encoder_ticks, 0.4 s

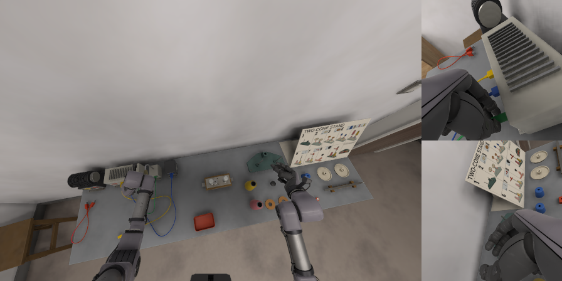R joints -30 15 133 0 -55 120, 392 -307 286, 73 53 -43, 28 -80 -53, 22, tips 15 28 124, 22 66 125, 5 65 125, -11 40 66, -27 38 59. L joints -6 12 83 -16 -84 114, 333 445 56, 11 -11 -99, 33 -93 14, 4, tips 13 -35 125, 21 -54 127, 5 -55 126, -12 -42 56, -28 -40 52. Torso joints 627. Base. Head 0 65. Camera 221 0 938, 42 0 -91, 0 -100 0
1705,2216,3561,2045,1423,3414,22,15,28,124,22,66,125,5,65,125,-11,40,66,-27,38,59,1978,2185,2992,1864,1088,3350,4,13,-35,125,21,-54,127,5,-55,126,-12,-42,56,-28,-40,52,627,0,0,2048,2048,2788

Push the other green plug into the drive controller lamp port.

1706,2215,3561,2045,1423,3414,22,15,28,124,22,66,125,5,65,125,-12,40,65,-27,38,59,1985,2186,2986,1865,1085,3352,0,20,-75,105,19,-31,116,5,-36,115,-12,-42,56,-27,-40,52,628,0,0,2048,2047,2788
